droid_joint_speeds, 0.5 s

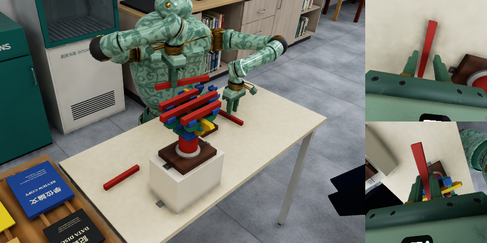R joints 134 32 -85 87 -123 143 92, 531 -166 1075, 0 -1 -100, -100 -4 0, 15. L joints 117 40 -100 117 -116 100 66, 478 150 848, 0 0 -100, 36 -93 0, 34. Torso joints 172. Base. Camera 1509 -569 1642, -74 34 -57, 40 92 3

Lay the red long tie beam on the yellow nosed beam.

[-0.29, -0.30, 0.16, 0.18, 0.03, -0.26, 0.13, 1.00, 0.00, 0.00, 0.00, 0.00, 0.00, 0.00, 0.00, 0.70, 0.000, 0.000, 0.000, 0.000]
